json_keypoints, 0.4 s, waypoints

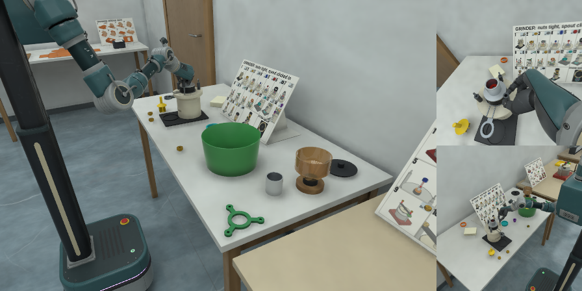R 531 104 954, 5 65 -76, 99 -15 -6, 3, tips 15 34 124, 15 61 125, 6 44 66, -10 42 59, -21 40 54. Base. Camera 110 -1186 1333, 36 80 -48, 90 -43 -4
{"arm": {"points": [524.5, 26.6, 1044.9, 519.3, 105.9, 954.3, 542.4, 102.3, 952.8], "thumb": [15.1, 34.1, 124.3], "index": [15.4, 61.1, 125.3], "middle": [6.1, 43.9, 66.4], "ring": [-9.8, 41.8, 59.0], "little": [-21.3, 40.4, 53.6]}, "base": [0.0, 0.0, 0.000]}

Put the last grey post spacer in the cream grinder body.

{"arm": {"points": [524.8, 26.4, 1021.5, 521.2, 105.4, 930.7, 541.0, 102.3, 929.4], "thumb": [15.4, 38.7, 123.2], "index": [16.3, 55.5, 123.5], "middle": [5.9, 44.0, 66.7], "ring": [-9.9, 41.8, 58.9], "little": [-20.9, 40.5, 53.1]}, "base": [-0.2, 0.0, 0.000]}
